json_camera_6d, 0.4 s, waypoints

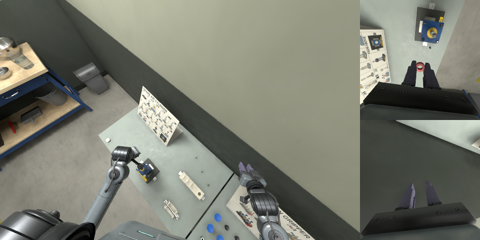R 342 246 634, 18 -30 94, -97 -23 12, 30. L -278 224 736, -10 33 94, -74 61 -29, 21. Base. Head 15 64. Camera 992, 0 -44 -90
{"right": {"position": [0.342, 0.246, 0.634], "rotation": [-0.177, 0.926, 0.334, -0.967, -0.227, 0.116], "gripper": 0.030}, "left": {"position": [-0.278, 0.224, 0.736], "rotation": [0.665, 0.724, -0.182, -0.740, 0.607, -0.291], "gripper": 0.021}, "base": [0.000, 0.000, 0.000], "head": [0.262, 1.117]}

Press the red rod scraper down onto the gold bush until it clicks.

{"right": {"position": [0.342, 0.246, 0.634], "rotation": [-0.177, 0.926, 0.335, -0.967, -0.227, 0.116], "gripper": 0.030}, "left": {"position": [-0.245, 0.282, 0.711], "rotation": [0.708, 0.637, -0.306, -0.706, 0.638, -0.306], "gripper": 0.013}, "base": [0.000, 0.000, 0.000], "head": [0.264, 1.117]}
